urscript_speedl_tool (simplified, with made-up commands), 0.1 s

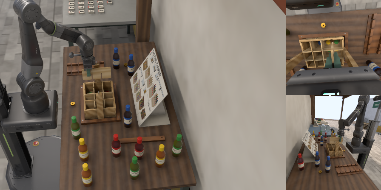R -276 1296 1454, -1 100 0, -17 0 99, 5. Base. Camera 1500, 3 71 70, 100 -4 0

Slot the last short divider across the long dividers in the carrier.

speedl(in_tool([-0.008, -0.014, 0.132, 0.01, 0.02, 0.04]), a=5)
rq_move(255)
set_base([0.000, 0.000, 0.00])
